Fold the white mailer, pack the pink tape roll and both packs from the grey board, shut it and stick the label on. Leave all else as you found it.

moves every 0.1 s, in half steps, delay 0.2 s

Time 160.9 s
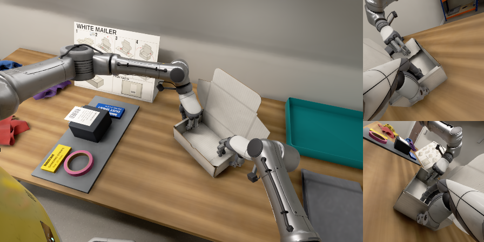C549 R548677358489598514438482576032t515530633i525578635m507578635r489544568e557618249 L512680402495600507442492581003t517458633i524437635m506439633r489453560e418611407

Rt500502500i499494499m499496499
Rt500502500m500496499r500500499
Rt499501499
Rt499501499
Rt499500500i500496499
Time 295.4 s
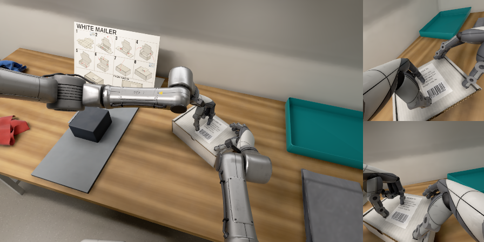C549 R546666375453571552565487575095t510496634i525607635m507606635r489607631e526614247 L528666391502596472426483435027t513481634i517421635m507453580r489456571e419615373

L538500485i499494500
L534502464
L513502457i500495500
L491504456e489516491
L472504456i501499500e470524497
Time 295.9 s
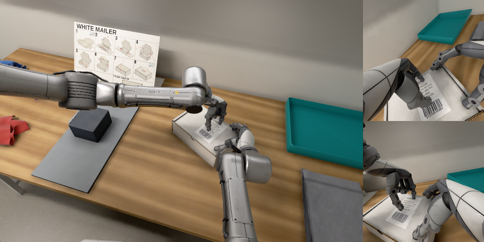C549 R546666375454571553565487575095t510495634i525607635m507606635r489607631e526614247 L538666388502596473426483435030t513481634i515417635m507453580r489456571e430610370

L459506458i501502500e461530496
L455506458i501503500e459530495
L455504458i500503500
L455504458i500503500
R498506496 L457500462t500503500i500499500
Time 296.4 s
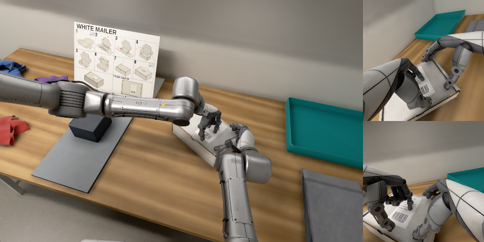C549 R546666375453571553565487575095t510495634i525607635m507606635r489607631e526614247 L530666377503596474426485435030t513481634i517415636m507453580r489456571e422617368

R500486491 L459474483t499506500i500494500
R503464486t500501500i500501500m500502500r497497501e515488481 L458444508t499509500i500490500
R507450476t499494499i500505500m500506500r500504500 L447436528t499510500i500490500
R510450466t499493499m500506500r502508499 L436440535t498511500i500490500
R510452462i500503499r503507499 L431446541t498511500i500490500
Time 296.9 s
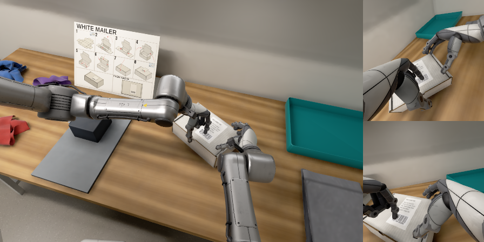C549 R547661373453571552565488575095t510497634i525608635m507607635r486605632e528613245 L519659374503596473426484435041t512488634i516409636m507453580r489456571e411621369

R515454462i500501500 L428450542t498511500i500490500e447484541
R516460463 L432454539t498510499i500490499e448482539
R513466466 L441460535t499509499i500491499
R507480479 L463476520t499506499
R502492492 L484488507
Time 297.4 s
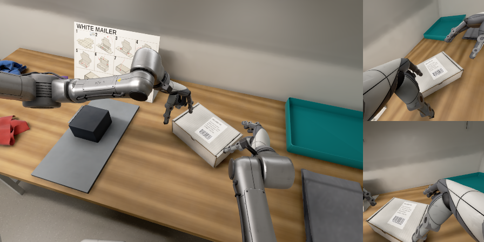C549 R552649363454571552566488574104t509490633i525613635m507612635r489613631e533609233 L502646385503596473426484435067t509505634i516392635m507453580r489456571e396619379

hold
hold
hold
R497498498
R494498499
hold
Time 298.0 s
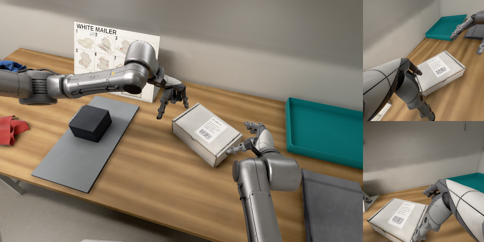C549 R552648361453571552565488575104t509490633i525613635m507612635r489613631e535607231 L499644387502596473426483435072t509510633i516390635m507453580r489456571e393618381

hold
hold
R498496496 L495496501
R499492493 L491492504
L491494504
hold
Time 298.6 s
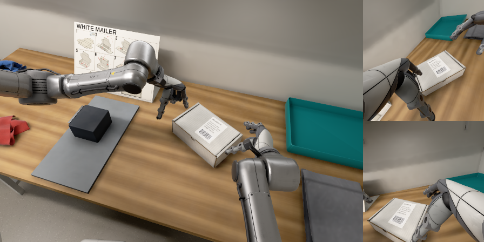C549 R552648361453571552565488575104t509490633i525613635m507612635r489613631e534607230 L498644387502596473426483435072t509510633i516390635m507453580r489456571e393617381

hold
hold
hold
hold
hold
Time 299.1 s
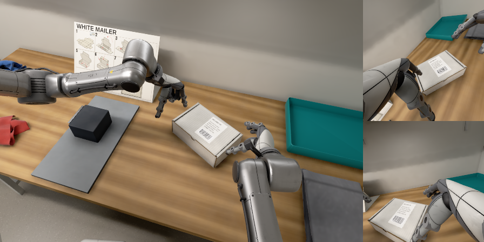C549 R552647361453571552565488575104t509490633i525613635m507612635r489613631e535607230 L497643387502596473426483435072t509510633i516390635m507453580r489456571e392617382

hold
hold
hold
hold
hold
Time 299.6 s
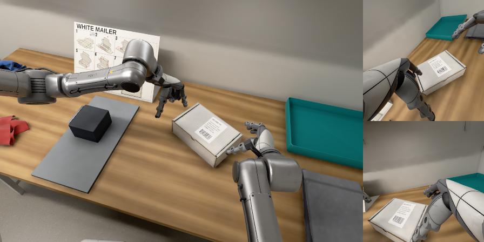C549 R552647361453571552565488575104t509490633i525613635m507612635r489613631e535607230 L497643387502596473426483435072t509510633i516390635m507453580r489456571e392617381

done
